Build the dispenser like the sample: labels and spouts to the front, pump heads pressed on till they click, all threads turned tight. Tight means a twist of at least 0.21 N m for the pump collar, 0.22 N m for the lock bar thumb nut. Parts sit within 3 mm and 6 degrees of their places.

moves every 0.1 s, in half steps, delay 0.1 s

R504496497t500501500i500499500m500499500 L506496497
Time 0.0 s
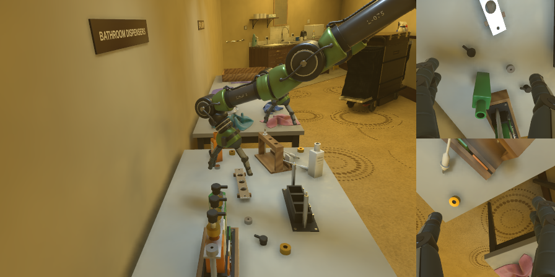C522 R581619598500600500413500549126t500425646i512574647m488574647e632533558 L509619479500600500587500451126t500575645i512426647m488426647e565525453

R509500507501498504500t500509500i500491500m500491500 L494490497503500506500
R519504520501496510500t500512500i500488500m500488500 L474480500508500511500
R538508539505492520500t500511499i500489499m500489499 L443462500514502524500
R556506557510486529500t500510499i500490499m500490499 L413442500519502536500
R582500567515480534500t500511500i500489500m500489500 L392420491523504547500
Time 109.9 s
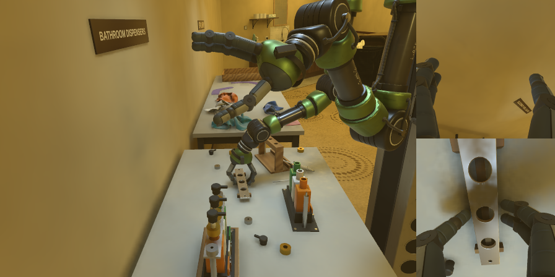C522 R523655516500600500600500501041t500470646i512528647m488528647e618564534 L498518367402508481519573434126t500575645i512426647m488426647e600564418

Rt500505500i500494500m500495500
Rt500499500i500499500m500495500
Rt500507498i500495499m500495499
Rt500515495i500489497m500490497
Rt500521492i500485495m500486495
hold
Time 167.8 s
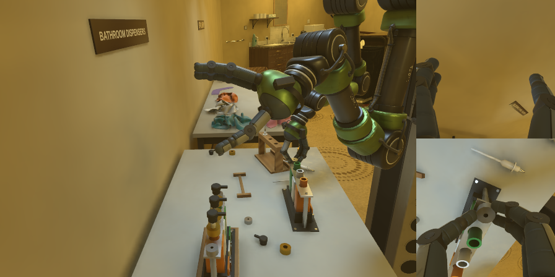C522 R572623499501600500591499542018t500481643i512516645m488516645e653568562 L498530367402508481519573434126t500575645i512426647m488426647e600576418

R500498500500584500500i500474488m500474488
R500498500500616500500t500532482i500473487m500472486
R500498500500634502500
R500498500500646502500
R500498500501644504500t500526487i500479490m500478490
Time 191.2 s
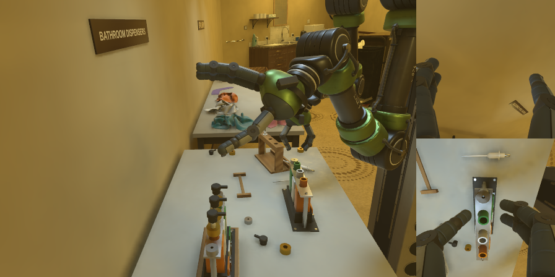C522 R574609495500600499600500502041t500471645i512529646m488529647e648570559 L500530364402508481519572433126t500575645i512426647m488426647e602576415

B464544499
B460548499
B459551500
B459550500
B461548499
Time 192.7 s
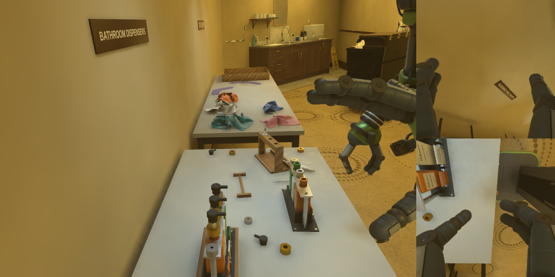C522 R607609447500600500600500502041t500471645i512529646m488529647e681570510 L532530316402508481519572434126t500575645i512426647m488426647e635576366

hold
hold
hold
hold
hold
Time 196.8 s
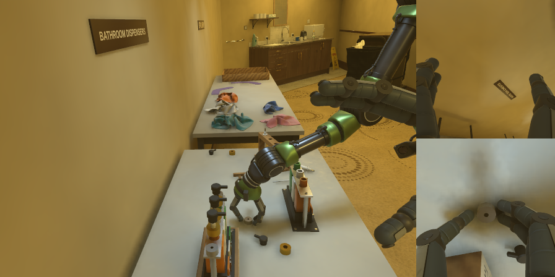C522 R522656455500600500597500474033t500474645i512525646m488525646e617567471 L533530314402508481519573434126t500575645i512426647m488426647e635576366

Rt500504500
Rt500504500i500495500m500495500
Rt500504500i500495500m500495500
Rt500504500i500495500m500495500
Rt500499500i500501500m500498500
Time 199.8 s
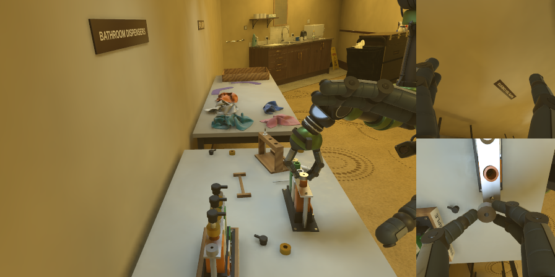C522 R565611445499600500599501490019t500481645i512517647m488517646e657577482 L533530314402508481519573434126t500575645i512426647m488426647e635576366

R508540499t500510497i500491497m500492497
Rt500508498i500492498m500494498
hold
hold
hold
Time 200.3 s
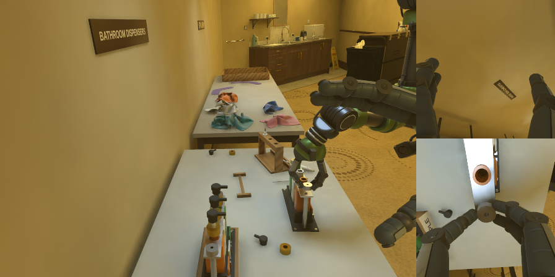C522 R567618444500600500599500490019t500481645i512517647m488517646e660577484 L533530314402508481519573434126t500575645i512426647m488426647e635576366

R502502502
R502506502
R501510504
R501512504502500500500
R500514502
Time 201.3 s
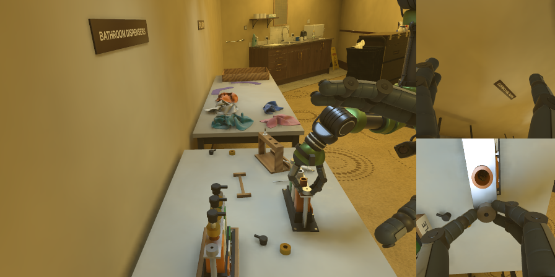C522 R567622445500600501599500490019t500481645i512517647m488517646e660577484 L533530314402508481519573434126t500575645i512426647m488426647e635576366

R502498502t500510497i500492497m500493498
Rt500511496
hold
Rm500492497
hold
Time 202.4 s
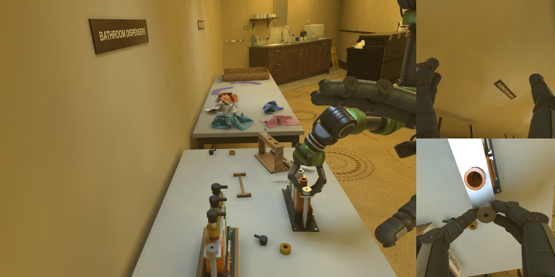C522 R567622445501600501595500468021t500480645i512517647m488518647e657577482 L533530314402508481519573434126t500575645i512426647m488426647e635576366

R500498502500586500500
R500498502500586500500t500502499
R500498502500586500500
R500498502502586500500m500497499
R500498502502580500500t500498499i500504499m500501499
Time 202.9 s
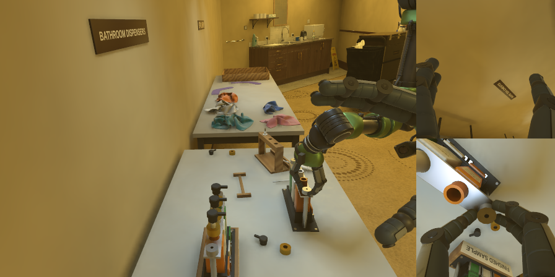C522 R567623445501600500559499419021t500480645i512517647m488519647e649577477 L533530314402508481519573434126t500575645i512426647m488426647e635576366

R502496502500558500500t500496499i500506499m500503499
R503496504500524502500t500495499i500506499
R505496503500470502500t500498500i500503500m500503500
R504498501500420502500t500499501
R504498501500384500500
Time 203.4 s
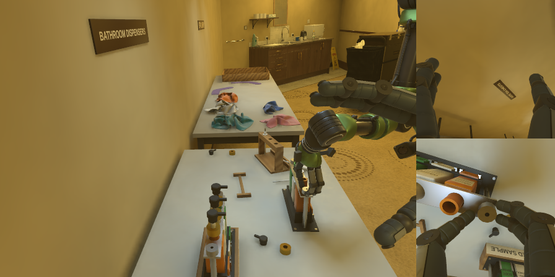C522 R567622445500600500531500405030t500476644i512523646m488522646e645576475 L533530314402508481519573434126t500575645i512426647m488426647e635576366

R502498502500370500500
R500498502500366500500
R500498500498366502500
R500498500498364502500
R500498500498372502500t500504500i500497500m500496500
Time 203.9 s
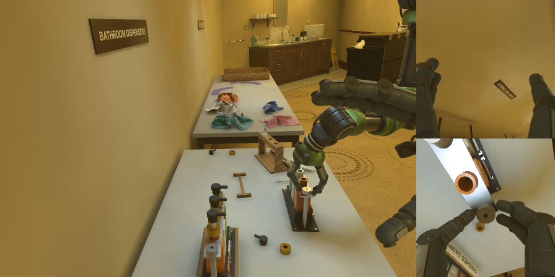C522 R567622445502600500593499462031t500476645i512524646m488523646e656577482 L533530314402508481519573434126t500575645i512426647m488426647e635576366

R500498502499408504500i500496500
R500498502499458504500t500504500i500496500m500496500
R500498502498528502500t500501500i500501500m500501500
R502500502500586500500t500509497i500494498m500494498
R502500502500626500500t500521491i500485495m500485494
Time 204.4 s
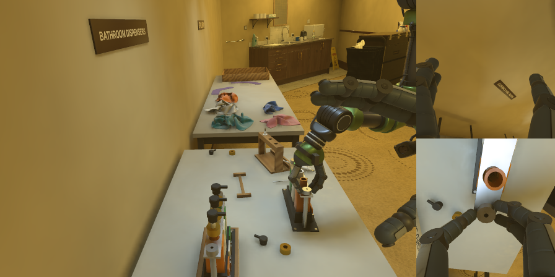C522 R567622445500600500599500515024t500479646i512520646m488520646e662577485 L533530314402508481519573434126t500575645i512426647m488426647e635576366

R502498502500646500500t500529485i500479492m500478491
R503498504502654502500t500526486i500484493m500481492
R503498504502652502500t500521490i500487495m500484494
R503496504502614502500t500508497i500495498m500494498
R503496504502558502500t500498501i500501500m500501500
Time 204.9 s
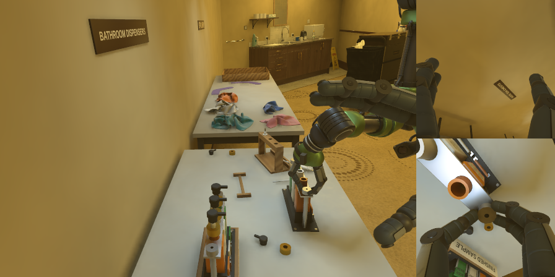C522 R567623445501600499569499427017t500482644i512516645m488517645e652577479 L533530314402508481519573434126t500575645i512426647m488426647e635576366

R502498502502480500500t500497501i500501500m500502500
R502498502502416500500t500497500i500502500m500502500
R502498502500372500500
R502498502500354500500
R502498502500348502500
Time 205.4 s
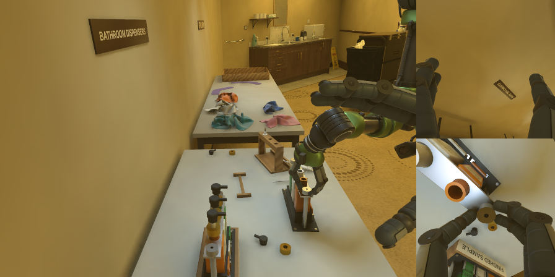C522 R567622445501600500576499435024t500478644i512519645m488520646e653577479 L533530314402508481519573434126t500575645i512426647m488426647e635576366

R500498500498352502500t500500501i500501501m500500501
R498498500499390504500t500501500
R498498500499440504500t500515495i500490498m500490497
R500498502499512504500t500529485i500478491m500477490
R504500501500576500500t500536478i500472486m500471485
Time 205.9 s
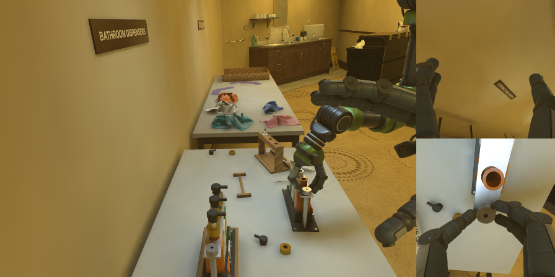C522 R567622445501600500598499518021t500480644i512518646m488519646e662577484 L533530314402508481519573434126t500575645i512426647m488426647e635576366

R504498501500620500500t500529484i500479490m500475489
R504496501500644500500t500530484i500479491m500474489
R504496501500654502500t500529485
R504496501502656502500t500527486i500481492m500477490
R502496502503624504500t500513495i500491497m500489496
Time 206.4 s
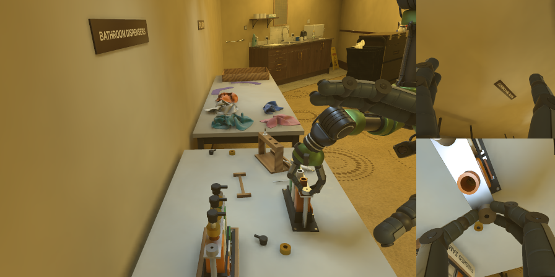C522 R567623445502600499585498448016t500482643i512514644m488517645e655577481 L533530315402508481519573434126t500575645i512426647m488426647e635576366

Rt500499500i500500499m500500499
R500498500502498502500t500498500i500501500m500501500
R500498502502430500500i500501500m500501500
R500498502500380500500
R500498502500356500500
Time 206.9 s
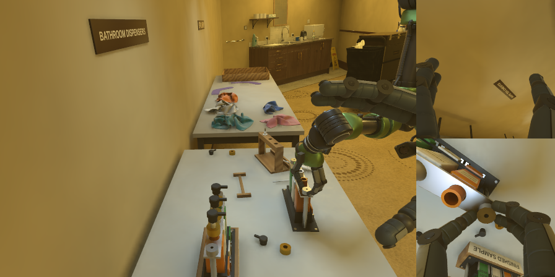C522 R567622445500600500560499420022t500479643i512517645m488519645e650577478 L533530314402508481519573434126t500575645i512426647m488426647e635576366

R502498502500350502500i500499499
R502498500498350502500t500498501i500503501m500502501
R500498500499382504500t500505500i500497500m500495499
R500498500499428504500t500523491i500483494m500482493
R500498502499498504500t500537479i500471486m500470486
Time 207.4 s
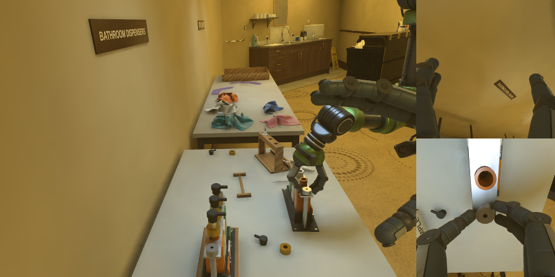C522 R567623445502600500600498508023t500478644i512518645m488519646e661577484 L533530315402508481519573434126t500575645i512426647m488426647e635576366

R502498502500564500500t500537476i500471485m500469484
R504498501500614500500t500533481i500475488m500471486
R504498501500640500500t500530484i500477490m500473488
R502498502500652502500t500529485i500479491m500474489
R502498502502656502500t500528486i500480491m500475489
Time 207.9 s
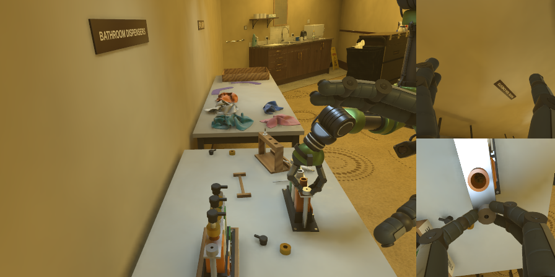C522 R567623445502600500596498471016t500482643i512513644m488517645e658577483 L533530315402508481519573434126t500575645i512426647m488426647e635576366

R502496502503632504500t500515494i500489496m500487495
R500496502505586503500t500499500i500499500m500499500
R500498502502516502500t500499500i500501500m500501500
R498498502502442500500t500498500i500502500m500501500
R498498502500388500500i500501499
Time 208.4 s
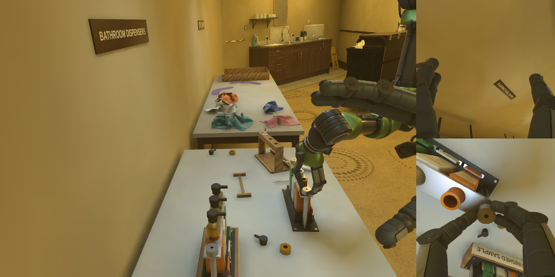C522 R567623445500600500550500413020t500480643i512515645m488519646e648577477 L533530314402508481519573434126t500575645i512426647m488426647e635576366

R500498502500360502500
R502498502500350502500
R502498502498350502500i500498499
R500498500499372504500
R498496500499418504500i500499500
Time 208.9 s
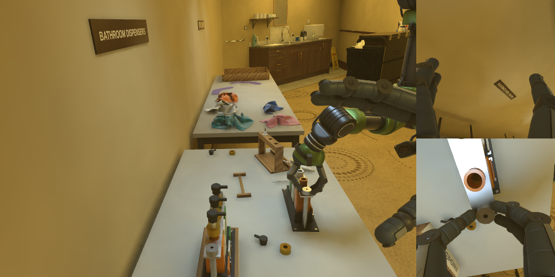C522 R567623445502600500599498486023t500478644i512517645m488519646e659577483 L533530314402508481519573434126t500575645i512426647m488426647e635576366

Rt500502499
hold
hold
hold
R502500500t500495503i500503502m500499501
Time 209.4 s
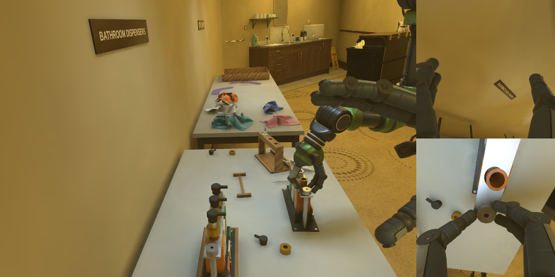C522 R567622445500600500598500521022t500479643i512517645m488519646e662577485 L533530314402508481519573434126t500575645i512426647m488426647e635576366

R502500500498508500500t500511497i500491498m500489497
R504500499500546500500t500528487i500478491m500476490
R502500502500590500500t500538476i500469483m500468483
R502500502500628500500t500532481i500474487m500473486
R502498502500646502500t500532482m500473487
R502498502500654502500t500530484i500475488m500474488
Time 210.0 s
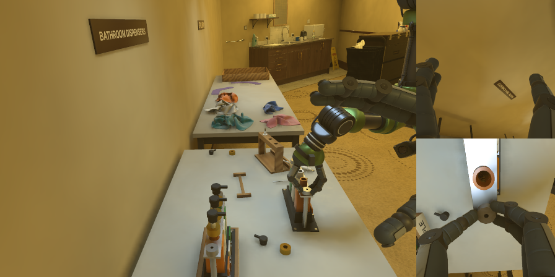C522 R567623445501600499599499483016t500482642i512515645m488516645e659577483 L533530314402508481519573434126t500575645i512426647m488426647e635576366

R502498502502652502500t500524488i500480491m500479491
R502498502502614502500t500510496i500492497m500492497
R500498502502560502500t500499500i500501500m500501500
R500498502502482500500t500498500i500502500m500502500
R500498502502416500500
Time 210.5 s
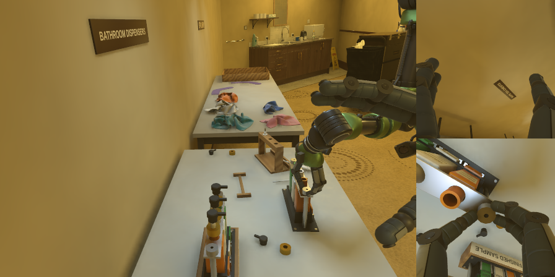C522 R567623445500600499549499413019t500480643i512516645m488518646e648577477 L533530314402508481519573434126t500575645i512426647m488426647e635576366

R500500502500372500500
R502500502500354502500
R502498502500350502500
R502498502499354504500t500495502i500500501m500500501
R500496500499390504500t500508499i500493498m500492498
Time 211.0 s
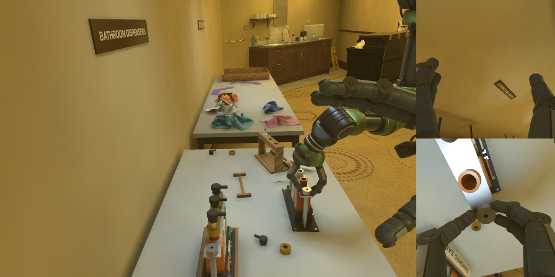C522 R567623445502600500596499473023t500478643i512518645m488519646e658577483 L533530314402508481519573434126t500575645i512426647m488426647e635576366

R498498500499440504500t500526489i500480492m500479492
R500498500500512502500t500539476i500469484m500468483
R502498502500574500500t500534480i500472486m500472486
R502498502500620500500t500529485i500475488m500474488
R502496502500644502500t500524489i500479491m500478491
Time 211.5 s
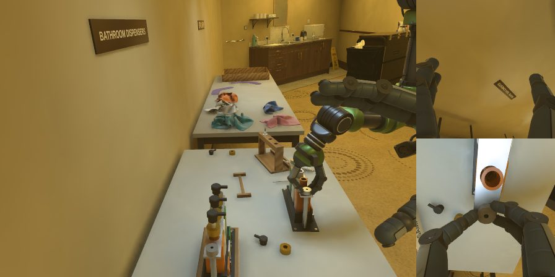C522 R567623445501600500600499505016t500482643i512515645m488516645e661577484 L533530314402508481519573434126t500575645i512426647m488426647e635576366

R502496502500654502500t500526488i500478490m500477490
R502496502502656502500t500525488i500479491m500478490
R500496502502624502500t500512496i500490497m500490497
Rt500500499i500501500m500501500
R500498502502498502500t500498500i500501500m500502500
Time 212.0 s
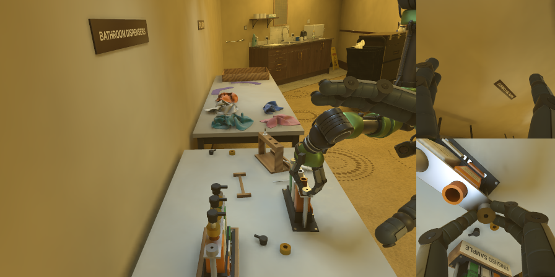C522 R567623445501600499558499418017t500481643i512515645m488516646e650577477 L533530314402508481519573434126t500575645i512426647m488426647e635576366

R500498502500428502500i500501500
R500498502500380500500
R503498504500356500500
R502498502500350502500i500499499
R502498502499350504500t500498501i500501501m500501501
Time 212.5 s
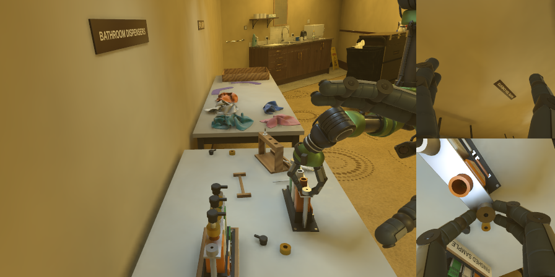C522 R567623445502600499586498449022t500478643i512518646m488518646e655577481 L533530314402508481519573434126t500575645i512426647m488426647e635576366

R500498500499380504500t500505500i500495499m500494499
R498498500499428504500t500523491i500481493m500481493
R500498502501498504500t500537478i500470484m500470484
R502498502500564502500i500471484m500471484
R502498502500614500500t500530484i500474488m500473487
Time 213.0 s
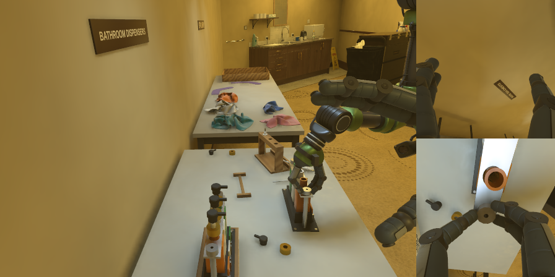C522 R567623445501600500598499517017t500482643i512515645m488516645e662577484 L533530315402508481519573434126t500575645i512426647m488426647e635576366

R502498502500640500500t500527486i500477490m500475489
R502498502500652502500t500526487i500478490m500476489
R502498502502656502500t500525488i500478491m500477490
R502496502502632502500t500513495i500489496m500488496
R500496502502586502500t500500499i500499500m500499500
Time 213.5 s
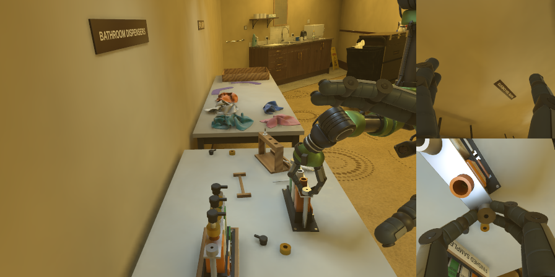C522 R567623445501600499575498434016t500482643i512515645m488516645e653577480 L533530314402508481519573434126t500575645i512426647m488426647e635576366

R500498502502514502500t500499500i500501500m500501500
R500498502502442502500t500498500i500502500m500502500
R500498502500388500500
R502498502500360500500
R502498502500352502500i500499499
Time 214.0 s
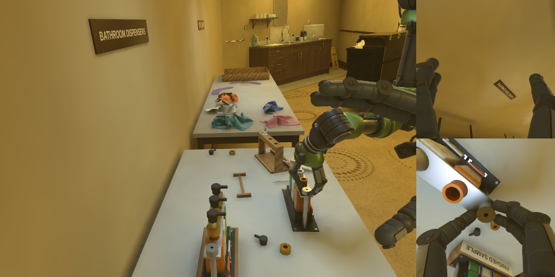C522 R567623445501600499571499429023t500478643i512518646m488518646e652577479 L533530314402508481519573434126t500575645i512426647m488426647e635576366

R502498502499354504500
R500498502499374504500t500500501i500498500m500498500
R498498502499416504500t500518494i500485495m500484494
R498498502499476504500t500533483i500473488m500472487
R500498502500546502500t500537477i500470484m500469483
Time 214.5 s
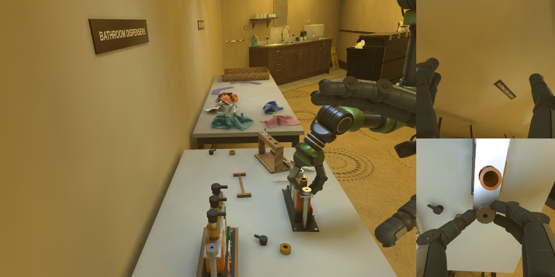C522 R567623445501600500599499515019t500479643i512516645m488516646e662577484 L533530314402508481519573434126t500575645i512426647m488426647e635576366

R502498502500600500500t500532481i500474486m500471485
R502498502500634500500t500530484i500475488m500472487
R502498502500650502500t500528485i500476489m500473488
R502498502502656502500t500528486i500477489m500474488
R500496502502642502500t500519492i500484494m500482493
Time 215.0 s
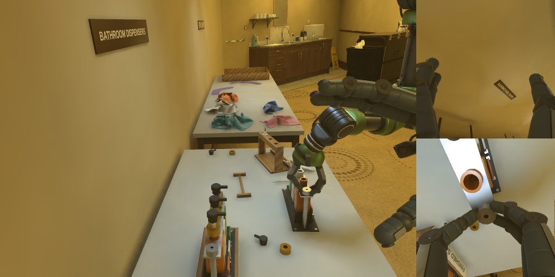C522 R567623445501600499590498457016t500482643i512514645m488516645e656577482 L533530314402508481519573434126t500575645i512426647m488426647e635576366

R500496502502598502500t500505499i500496499m500496499
R500498502502538502500t500499500i500501500m500501500
R500498502502462502500t500498500i500501500m500502500
R500500502500402500500
R500500502500364500500i500500499
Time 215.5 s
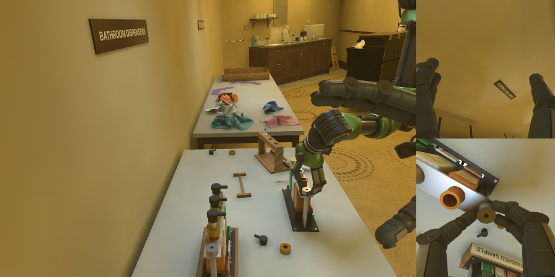C522 R567623445500600499554499416021t500479643i512517646m488518646e649577477 L533530314402508481519573434126t500575645i512426647m488426647e635576366

R500500502500352502500i500499499m500500499
R500498502501352504500
R500496500499364504500t500496502i500502501m500501501
R500496500499404504500t500512497i500490497m500489497
R500498502499456504500t500529486i500477490m500476490
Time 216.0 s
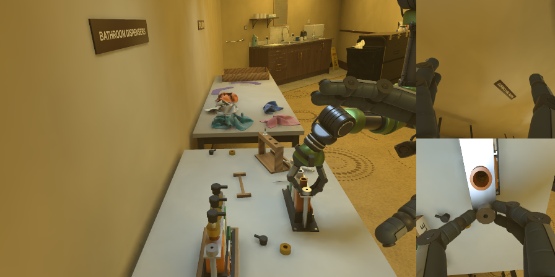C522 R567623445501600500600499498024t500477644i512518645m488519646e660577484 L533530314402508481519573434126t500575645i512426647m488426647e635576366

R500498502500526502500t500539475i500468483m500467482
R503498504500584500500t500534480i500471485m500471485
R503498504500626500500t500531483i500472487m500472487
R503498504500646500500t500530484i500473488m500474488
R503498504502654502500t500529485i500474488m500475488
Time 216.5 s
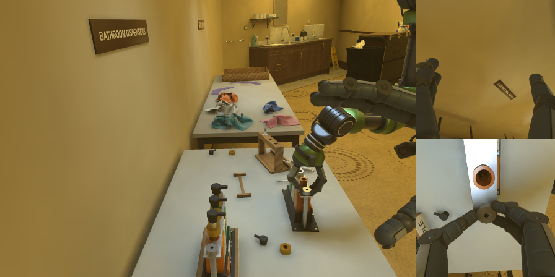C522 R567623445501600499599499483016t500482643i512515645m488515645e659577483 L533530314402508481519573434126t500575645i512426647m488426647e635576366

R503498504502652502500t500522490i500481492m500481492
R503496504502612502500t500509497i500492498m500492498
R503496504502558502500t500499500i500501500m500501500
R503498504502480500500t500498500i500502500m500501500
R500500502500416500500m500501499
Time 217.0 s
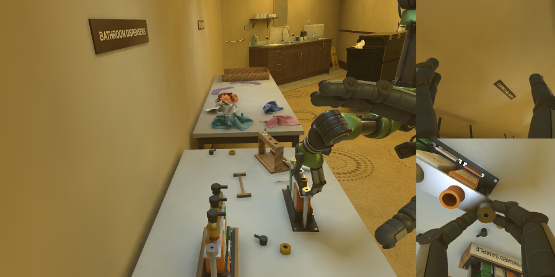C522 R567623445500600499549499413019t500480643i512516646m488517646e648576477 L533530314402508481519573434126t500575645i512426647m488426647e635576366

R500500502500372500500
R502498502500354502500
R502498502500350502500i500499499
R500498500499354504500m500499500
R498496498497388505500t500501499
